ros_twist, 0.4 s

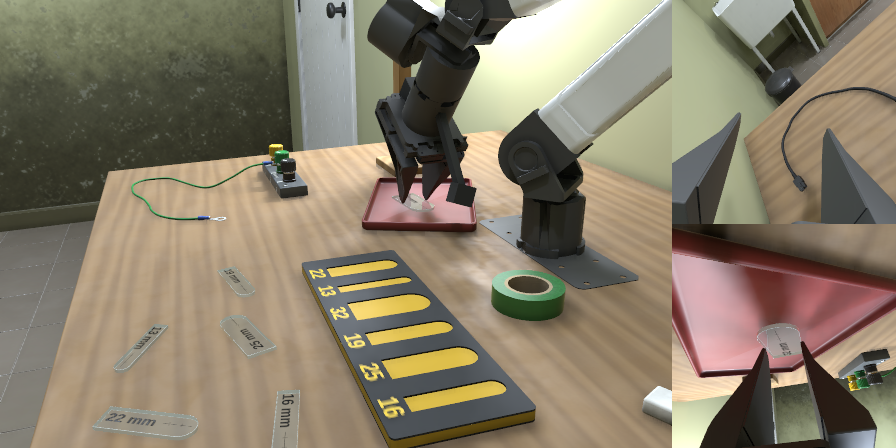R 148 -464 24, 6 -60 -80, 100 8 2, 31. L 345 307 152, 91 -22 -36, -42 -59 -69, 75. Camera 437 232 263, -24 -91 -35, -96 27 -4

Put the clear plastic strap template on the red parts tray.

right_twist: {linear: {x: -0.002, y: 0.000, z: -0.013}, angular: {x: 0.00, y: -0.01, z: -0.04}}
right_gripper: {position: 0.021}
left_twist: {linear: {x: 0.000, y: 0.000, z: 0.000}, angular: {x: 0.00, y: 0.00, z: 0.00}}
left_gripper: {position: 0.075}
